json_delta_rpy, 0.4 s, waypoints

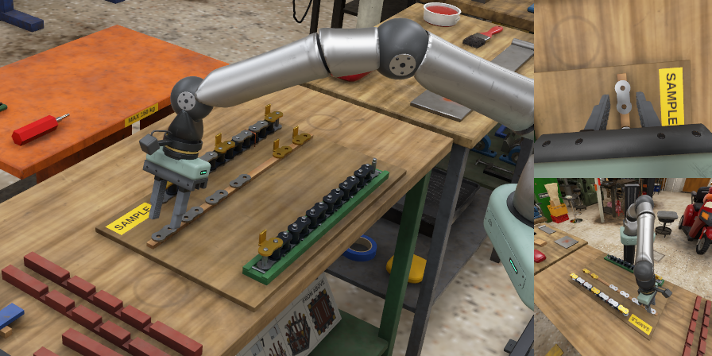R 766 20 58, 19 25 -95, 80 -61 0, 38. Camera 727 1237 887, -10 -85 -52, -99 7 8

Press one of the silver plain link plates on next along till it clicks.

{"arm": {"position": {"x": 0.1, "y": -0.2, "z": -12.5}, "rotation": {"roll": 0.0, "pitch": -0.1, "yaw": 0.0}}}
